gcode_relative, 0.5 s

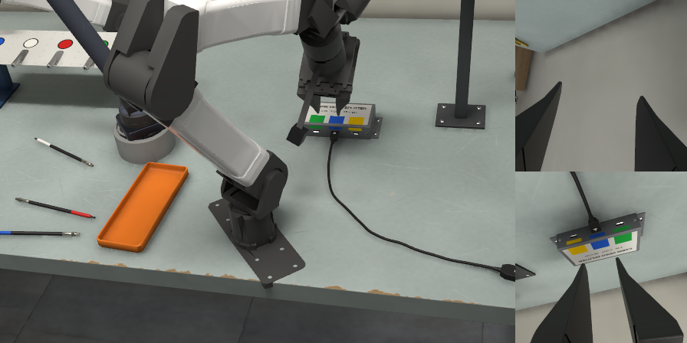R 253 -196 888, 33 45 -83, -75 66 6, 30. L 265 259 964, 82 -19 -54, 21 98 -1, 75. Camera -234 -1101 1600, 28 73 -63, 89 -44 -11

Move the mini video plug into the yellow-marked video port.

T1 G91 G1 X-4.9 Y-4.3 Z-9.9 A-4.9 B-0.5 C2.0 S29.5
